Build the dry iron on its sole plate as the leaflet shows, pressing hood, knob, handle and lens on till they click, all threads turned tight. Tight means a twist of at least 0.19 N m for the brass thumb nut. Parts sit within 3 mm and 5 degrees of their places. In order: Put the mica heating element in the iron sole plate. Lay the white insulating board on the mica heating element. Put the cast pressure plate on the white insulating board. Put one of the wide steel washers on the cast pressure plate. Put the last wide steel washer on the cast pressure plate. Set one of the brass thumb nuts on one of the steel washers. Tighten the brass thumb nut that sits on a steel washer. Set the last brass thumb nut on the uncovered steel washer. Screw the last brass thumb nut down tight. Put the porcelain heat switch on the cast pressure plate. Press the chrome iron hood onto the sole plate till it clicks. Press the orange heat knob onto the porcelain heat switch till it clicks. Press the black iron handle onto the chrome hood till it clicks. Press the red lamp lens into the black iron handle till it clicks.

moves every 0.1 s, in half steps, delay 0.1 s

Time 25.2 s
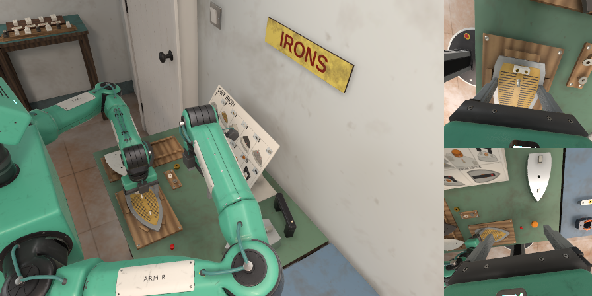C542 R494670402499600500552500414110e520630315 L439731431499600499587501549087e396674513

L492504498501500498500
L490502497503498499500
L492504498503498499500
L496504499501498498500
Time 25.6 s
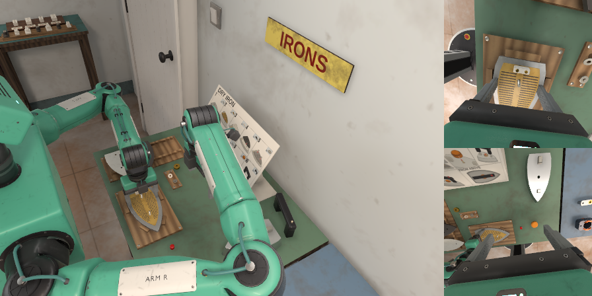C542 R494671402499600500552500414110e520630314 L439731431500600499587501549087e396674514

L498504499501498498500
hold
L499504497
L499504496
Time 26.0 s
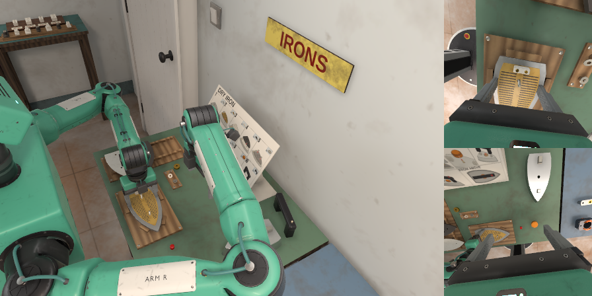C542 R494671402499600500552500414110e520630314 L439731431500600499587500549087e396674514

hold
L502504494
L501504492
L501504492
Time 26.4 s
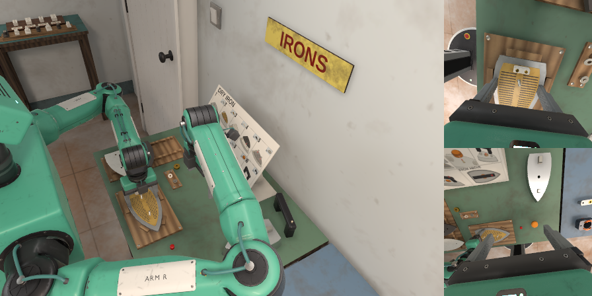C542 R494671402499600500552500414110e520630314 L439731431500600500587500549087e396675513

hold
hold
L500502494
L498504493
L499504491
